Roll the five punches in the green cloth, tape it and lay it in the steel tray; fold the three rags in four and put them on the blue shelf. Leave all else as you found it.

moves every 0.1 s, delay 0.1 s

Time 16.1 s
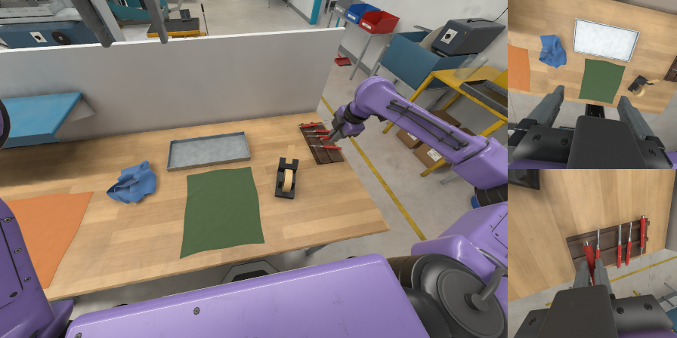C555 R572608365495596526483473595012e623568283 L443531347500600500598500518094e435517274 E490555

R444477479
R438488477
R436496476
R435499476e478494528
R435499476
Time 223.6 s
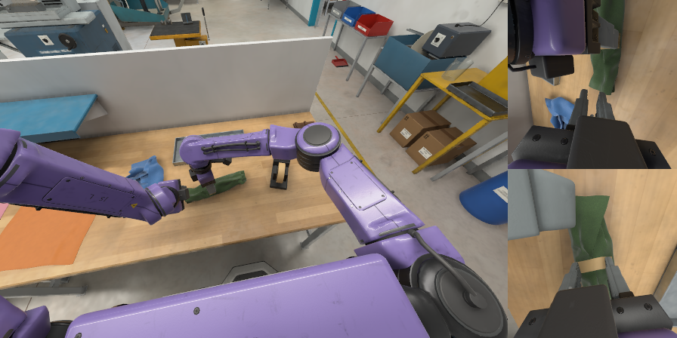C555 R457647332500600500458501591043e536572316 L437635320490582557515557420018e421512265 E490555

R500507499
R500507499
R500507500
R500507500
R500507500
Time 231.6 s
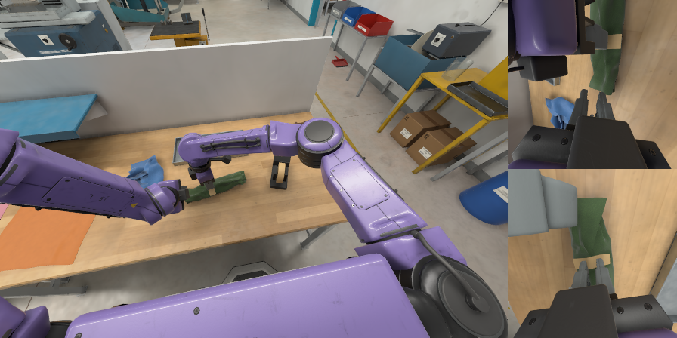C555 R456645332500600500458500591015e536568316 L436634320490582557515558420018e418513265 E490555

R501500500500500500540 L500500500500500500540e462515498
R506496502500500500540 L499501500499499500540e473512498
R512492506500500500540 L499501500498499500540e487506499
R522488511500500500518 L500502501496497499518
R530485515 L500503502494496499500
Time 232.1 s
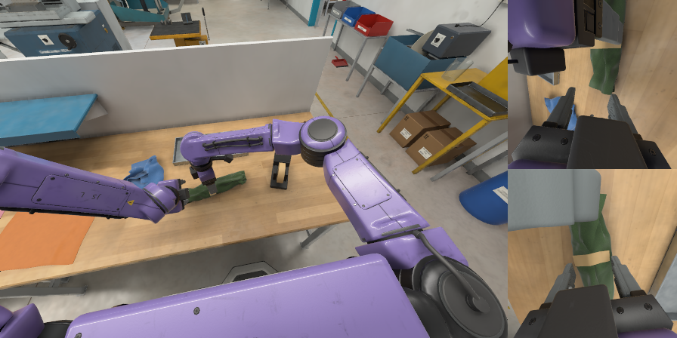C555 R460643334500600500458500591072e540567317 L436635320489583555516556419058e410516264 E490555

R533487516e531493507 L500504503490494498500
R533491515 L500505503486492497500
R532495515 L500505503484490495500
R532498515 L502505504483489494500e545491506
R533500515 L503504506484489494500e514502508
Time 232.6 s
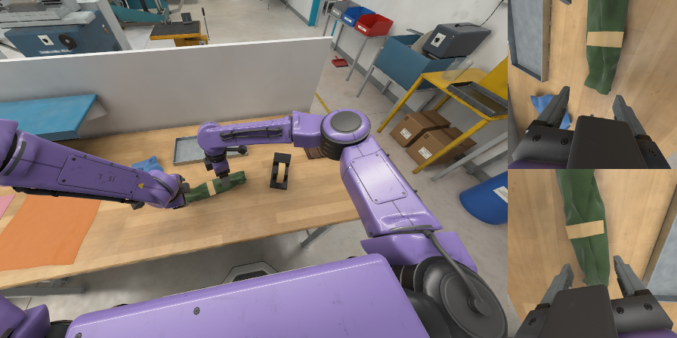C555 R473639340499600500458500591072e551564319 L436637321488593536529538412076e423512266 E490555

R532502515 L503506506483490494500e480514511
R531503515 L503508503481494493500e455525512
R529505515 L501511500480497492500e448531512
R525505513 L501510499482499492500
R520505510 L501508499486500494500
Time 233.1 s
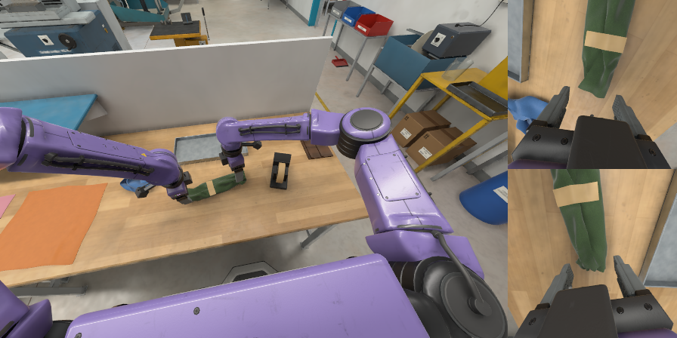C555 R484640346500600500458500591072e562565320 L437640323494599514538516409076e412520270 E490555

R513503506 L501505499491500496500
hold
hold
hold
hold
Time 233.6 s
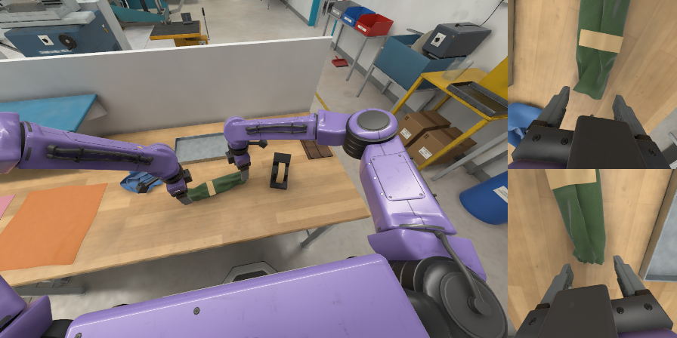C555 R487641347500600500458500591072e564565320 L437641322497600506538507408076e407524272 E490555

hold
R502503498500501500508 L501503501498500499504
R502507496500503500500 L501507502497500499500
R503514495 L501513503496500498500
R502519496500503500500e500511501 L501519502496499498500
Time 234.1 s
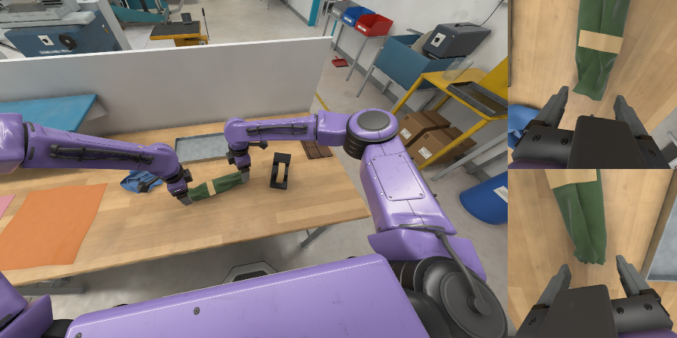C555 R487643346500600500460500592080e564565320 L437643323498600504538504408080e406526273 E490555

R502523497 L501523502496500498500
R501524498 L501524501
R501521499 L501521500
R500516499 L500516500499500500500
R500510499
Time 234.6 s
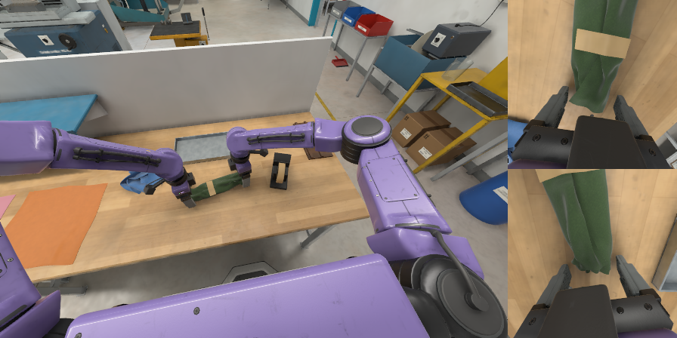C555 R488652345500600500462500592080e563570320 L437652323500600500538500408080e407532278 E490555

L500505500
hold
hold
R500500500
hold
R500500500500500500497 L500499499500500500497
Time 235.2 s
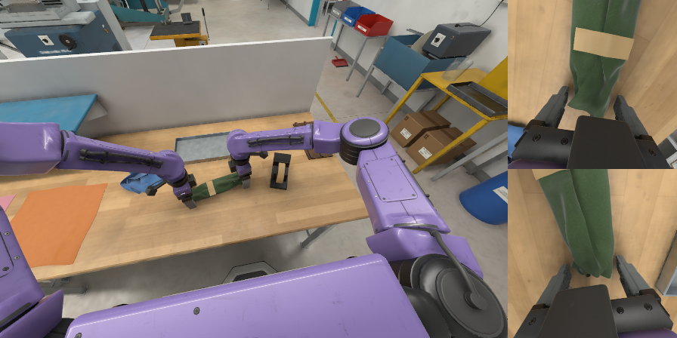C555 R488653345500600500462500592080e563571320 L437653323500600500538500408080e407533279 E490555

hold
R500500500500500500497 L500499500500500500497
L500500500
R500500500500500500497 L500500500500500500497
hold
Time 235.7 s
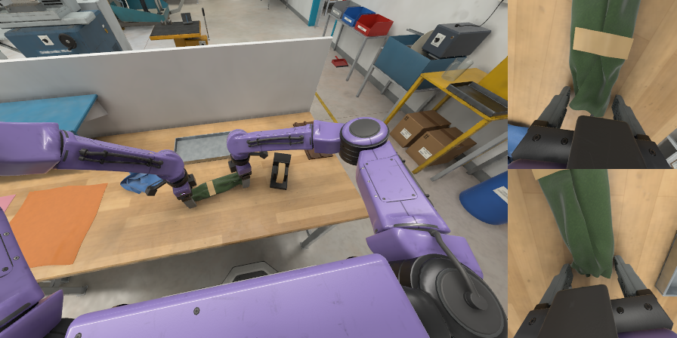C555 R488653346500600500462500592071e563571320 L437653323500600500538500408071e407533279 E490555

R500500500500500500497 L500500500500500500497
hold
R500499500500500500497 L500500500500500500497
hold
R500499500500500500497 L500500500500500500497
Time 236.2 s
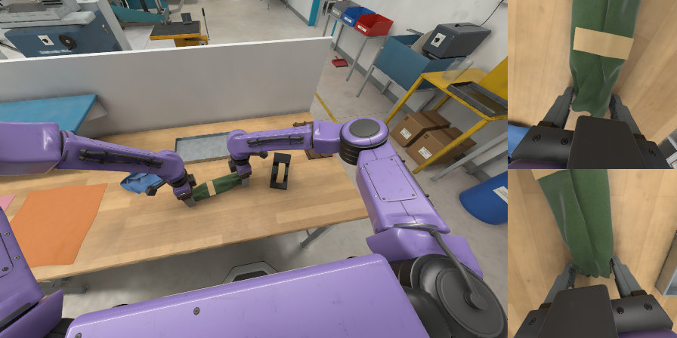C555 R488653346500600500462500592065e563571320 L437653323500600500538500408065e407533279 E490555

hold
R500500500500500500497 L500500500500500500497
hold
R500500500500500500497 L500500500500500500497
hold
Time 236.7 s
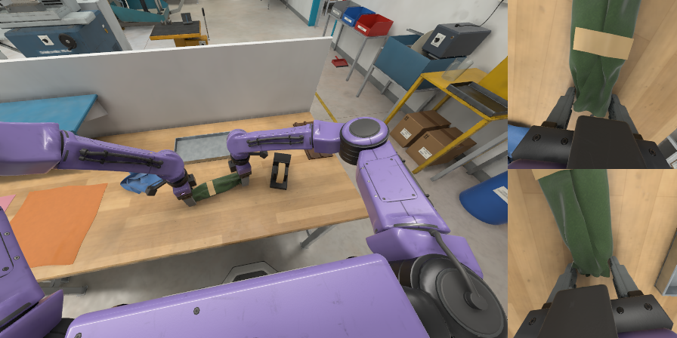C555 R488653346500600500462500592056e563571320 L437653323500600500538500408056e407533279 E490555

R500500499500500500497 L500500500500500500497
hold
R500500499500500500497 L500500499500500500497
hold
R500500500500500500497 L500499499500500500497
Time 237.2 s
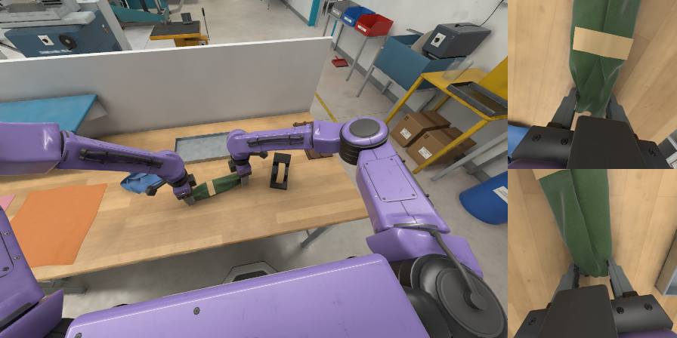C555 R488653345500600500462500592050e563571320 L437653323500600500538500408050e407533279 E490555

L500499500
R500500500500500500497 L500499500500500500497
hold
R500500500500500500497 L500500500500500500497
hold
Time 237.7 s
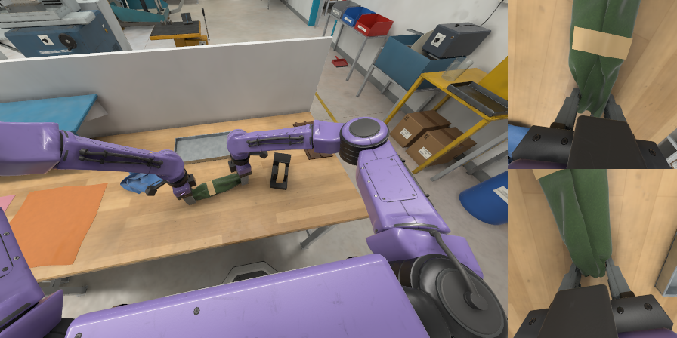C555 R488653346500600500462500592042e563571320 L437653323500600500538500408041e407533279 E490555

R500500499500500500497 L500500500500500500497
hold
R500500499500500500497 L500500500500500500497
hold
R500500500500500500497 L500500500500500500497
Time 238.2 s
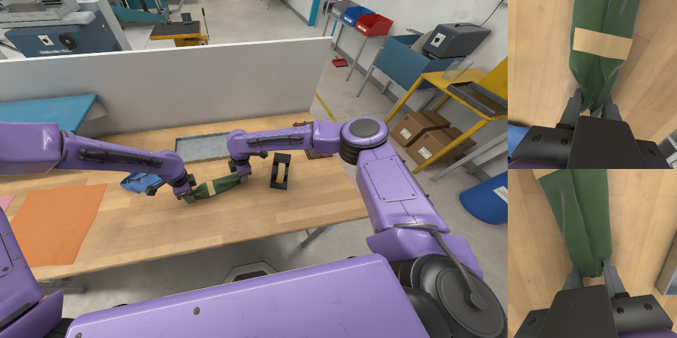C555 R488653345500600500462500592036e563571320 L437653323500600500538500408035e407533279 E490555

hold
R500500500500500500497 L500500499500500500497
hold
R500499500500500500497 L500500499500500500497
L500500500
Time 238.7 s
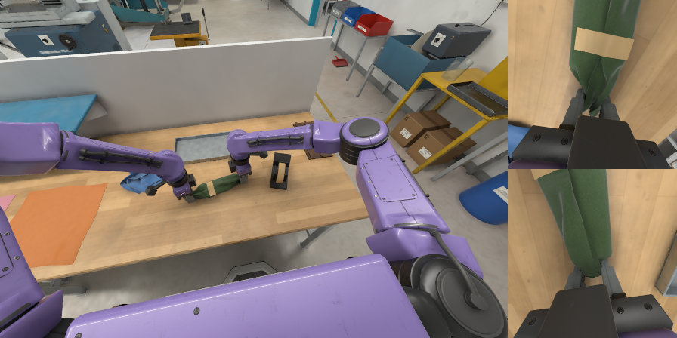C555 R488653345500600500462500592028e563571320 L437653323500600500538500408027e407533279 E490555

R500500500500500500497 L500500500500500500497
R500500500
R500500500500500500497 L500500500500500500497
hold
R500500500500500500497 L500500500500500500497
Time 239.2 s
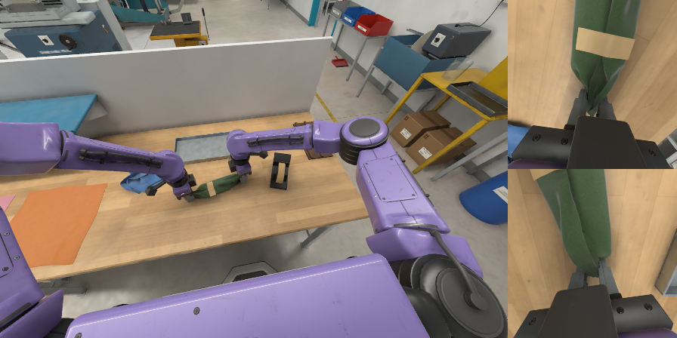C555 R488653346500600500462500592023e563571320 L437653323500600500538500408021e407533279 E490555

hold
R500500500500500500497 L500500500500500500497
hold
R500500500500500500497 L500500500500500500497
hold
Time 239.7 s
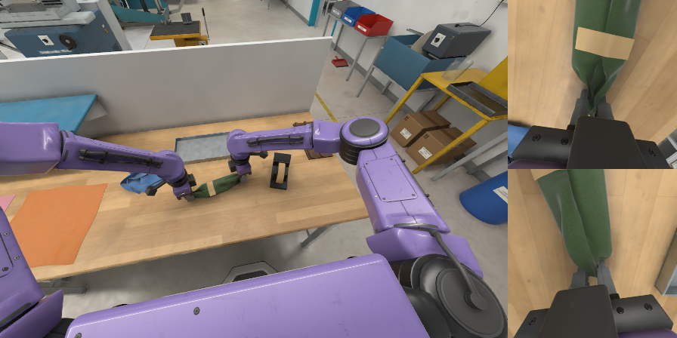C555 R488653346500600500462500592017e563571320 L437653323500600500538500408014e407533279 E490555

R500500500500500500497 L500500499500500500497
hold
R501500500500500499497 L500501499500500500497
hold
L500501500
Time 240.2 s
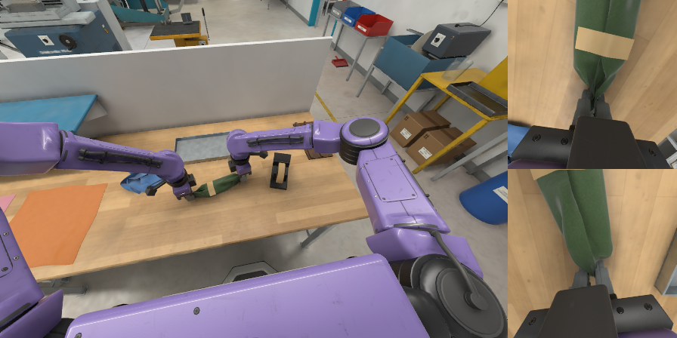C555 R488653346500600500462500592014e563570320 L437653323500600500538500408012e407533279 E490555

R500500500500500500500
hold
hold
hold
hold
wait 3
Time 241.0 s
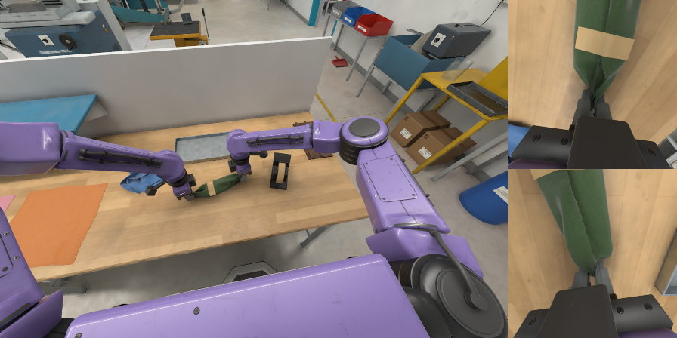C555 R488653346500600500462500592014e563570320 L437653323500600500538500408012e407533279 E490555

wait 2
R500500500500500500493 L500500500500500500494
R500501500500500500493 L500500500500500500494
R500501500500500500494 L500501500500500500495
R501501500500500500494 L500501500500500500495
R500501500500500500495 L500501500500500500495
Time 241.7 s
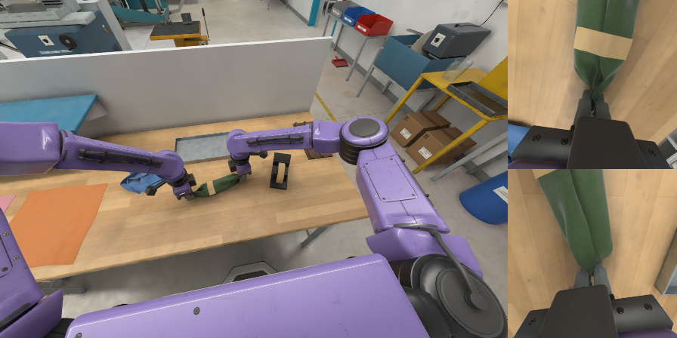C555 R488653346500600500462500592010e563570320 L437653324500600500538500408010e407533279 E490555

R500500500500500500495
R500500500500501500495
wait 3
R500498500 L500499499
R500494500 L500496499
R499490500501500500500e501497500 L500491500e497496495
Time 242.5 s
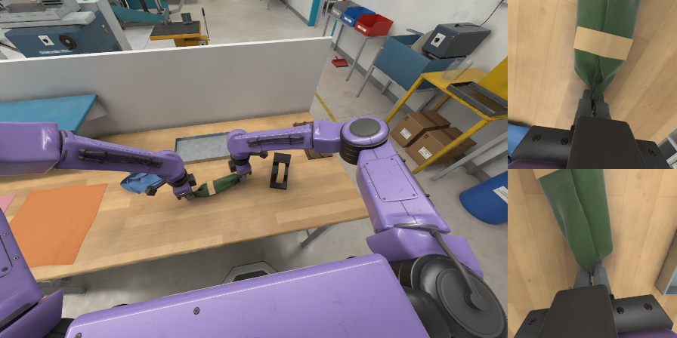C555 R488653345500600500462500592010e563570320 L437652323500600500538500408009e407533279 E490555

R499486500e502495500 L500487500500500501500e497494493
R499484500e501493500 L500484500501500501500
R499483500501501500500e500491500 L501484500
R499485500e500493500 L501486500
R499487500 L501489500
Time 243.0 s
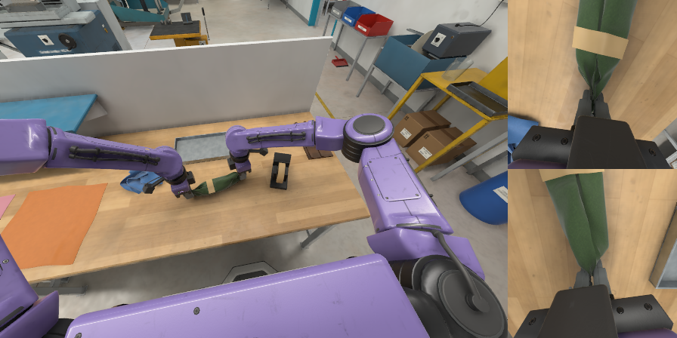C555 R487647345500600501462499592009e564567320 L438647323499600501538501408009e406530276 E490555

hold
hold
hold
hold
hold
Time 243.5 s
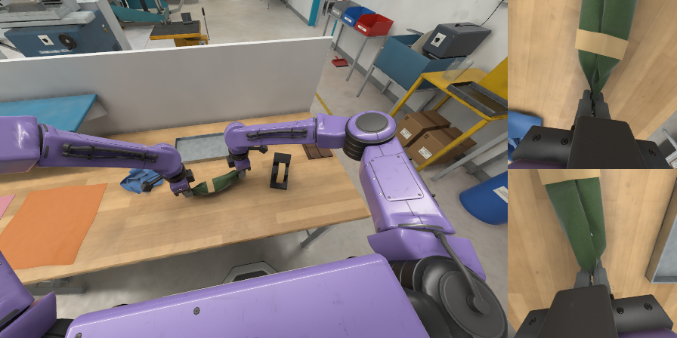C555 R487645345500600501462499592009e564567320 L438645323499600501538501408009e406529275 E490555

hold
R500492500501500500500 L500493500501500501500
R500486501502499501500 L499485501502500501500
R499476503503499501500 L498476504503500501500
R499471506503499502500 L497471508503500501500
R497472512505501502500 L495472516504501502500
R495477518506503502500e500493499 L493476524506503502500
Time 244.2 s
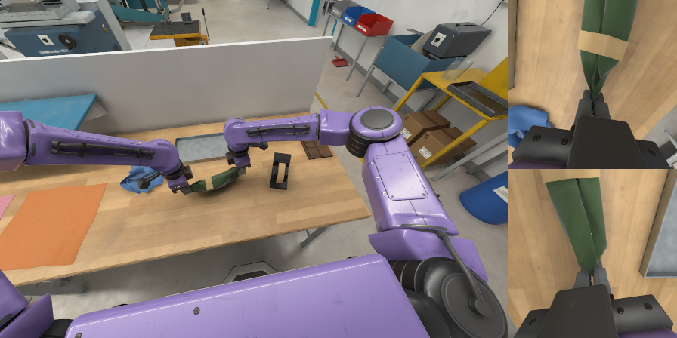C555 R487637347498600505461495592009e565562320 L437637326498600505538505408009e406525272 E490555

R494484524506504502500 L491483531506504502500
R493489527506505503500 L489488536507505502500
R493492528506505503500 L489492538506505502500
R493494528507505503500 L489494538506505502500e499511510
R493495529507505502500 L490495538506505502500e499513511
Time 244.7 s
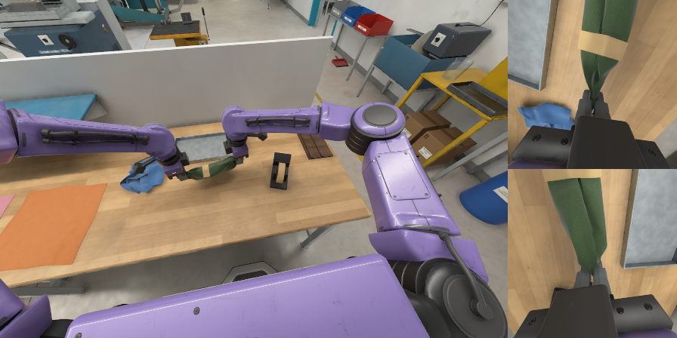C555 R484633356496599512466488593009e563561319 L433633338496599512533512406009e406526273 E490555

R493496530506505502500 L490496538506504502500e499513511
R492497530506505502500 L490498538506504502500
R492498531505505502500 L490499538506504502500
R493499531505505501500 L490499538506504501500
R493499531505505501500e484508499 L490499538505504501500
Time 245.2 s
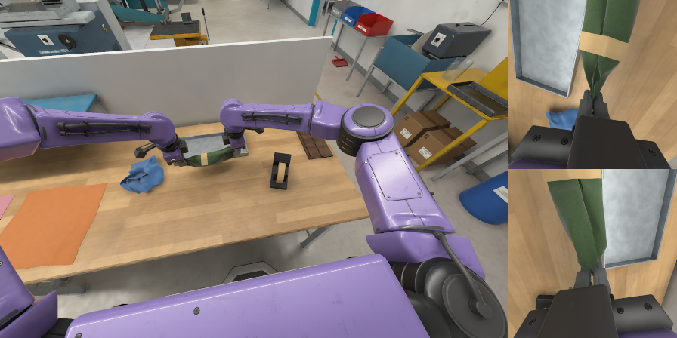C555 R481632368495598519472480594009e557563319 L429632353494598519527520406007e406532278 E490555

R493499531506505502500 L491500538505504501500
R493499530506504502500 L491500538505504501500
R493499531506504502500 L491500538505504501500
R493500530505504501500 L491500538506505501500
R493502530505505501500 L491503538506505501500
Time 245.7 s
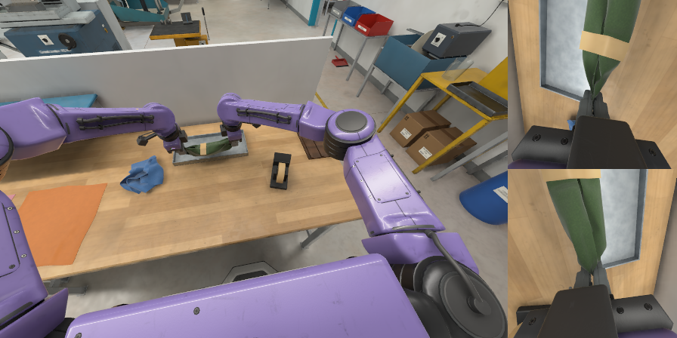C555 R478632380494597526478474594009e549566319 L426632368494597525522526406007e408540283 E490555

R494506529505505501500 L491507536506504501500
R494514526 L493515531504503501500
R495521522503502501500 L494521525
R496523516 L496523517
R498519510 L497520511
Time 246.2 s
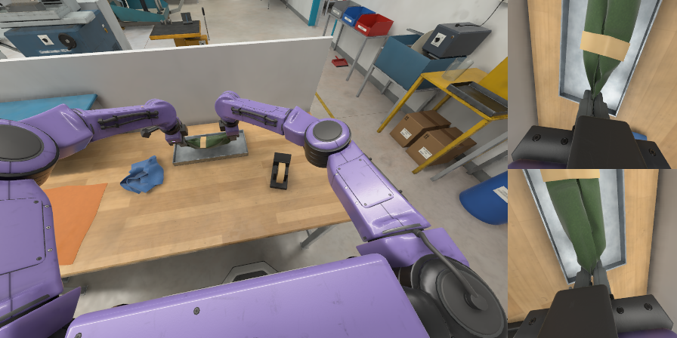C555 R476637390495595530482470594009e538572317 L423637380494595530517530406007e411550289 E490555

R499512505 L499513505
L500506502
hold
hold
hold
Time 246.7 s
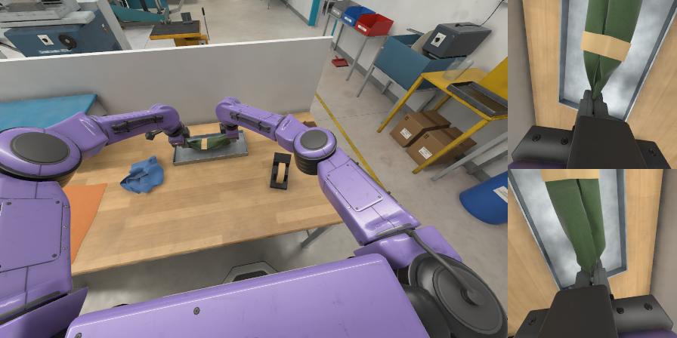C555 R475642392494595530482469593009e536575316 L422641382494595530517531406007e412553291 E490555

hold
R500501500 L500501499
R500503500 L500503499
R500507501 L500507500
R501509501500501500500 L500509501
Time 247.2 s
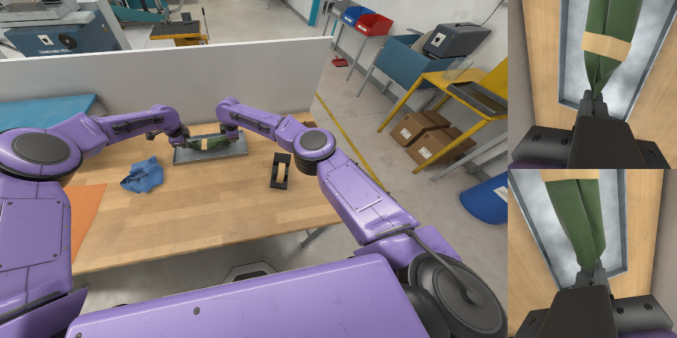C555 R475643392494595530482469593009e535576315 L422643382494595530517531406007e412554291 E490555

R501511501 L500512501
R500511501 L500512501499500500500
R500512501500501500500 L500512500
R500512501 L500512500e500512503
R500511501499501500500 L500511500
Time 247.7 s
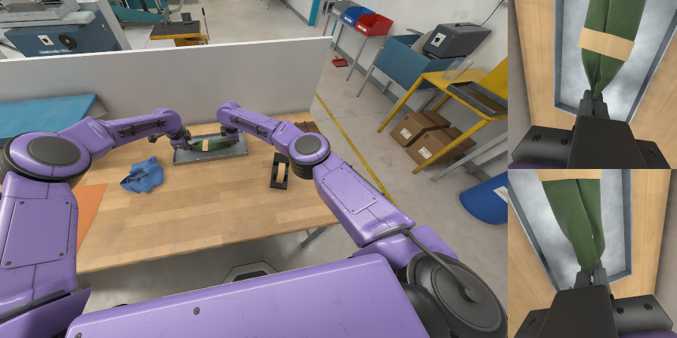C555 R475647393495595530483470594009e532579314 L422647383494595529517530406007e413558292 E490555

R500508501 L499509501
hold
R500502500
R500501500
hold
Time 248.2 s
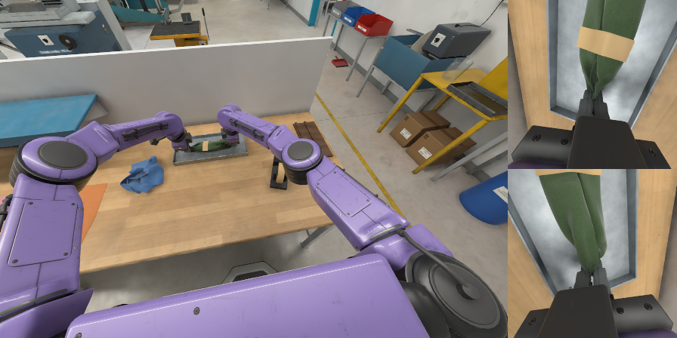C555 R475650393495595529483470594009e529581313 L422650383494595529517530406007e413560293 E490555

hold
hold
R500499500
hold
hold
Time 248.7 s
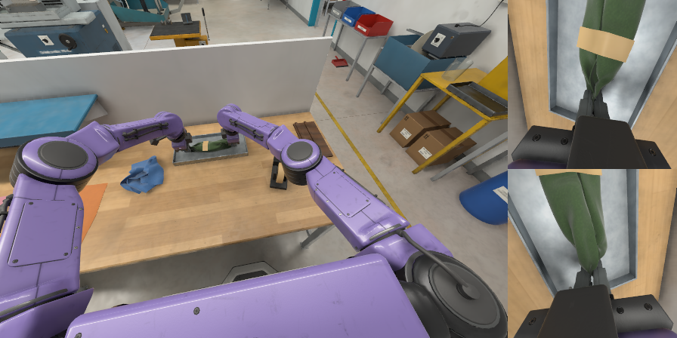C555 R475650393495595529483470594009e529581313 L422650383494595529517530406007e413560293 E490555

hold
R500500500500500500537 L500500500500500500535
R500501500 L500501500
hold
hold
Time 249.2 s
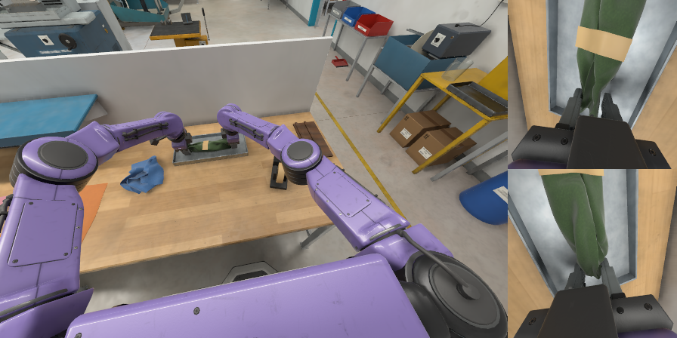C555 R475650393495596529483470594046e529581312 L422650383494595529517530406042e413560293 E490555

hold
hold
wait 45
R500499500 L500499500
L500498500
hold
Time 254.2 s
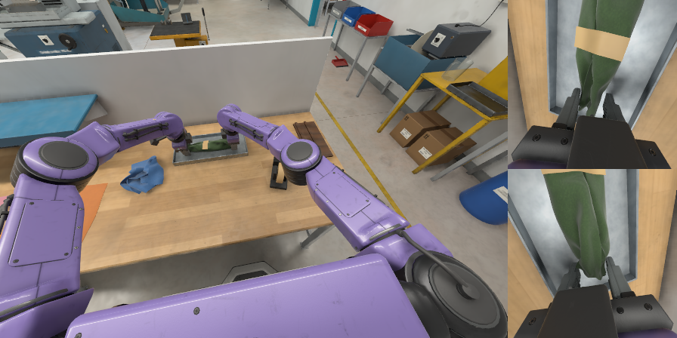C555 R475650393495595529483470594046e529581312 L422650383494595529517530406042e413560293 E490555

hold
hold
R501499500 L500499499
R503498500 L498498499
R506497500500499500500 L495496498
R510494501 L491493497
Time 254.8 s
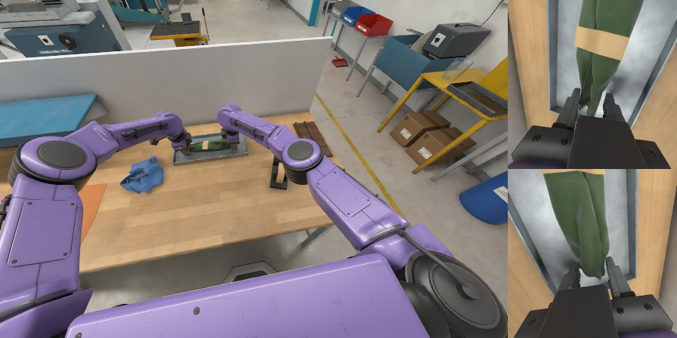C555 R476649393495595529483470594046e531580313 L421649383494595529517530406042e412560293 E490555

R512491500 L489490495499500500500
R513483498 L489482493
R511474494 L490474490
R509466489499500500500 L493466487
R507461482 L495462482
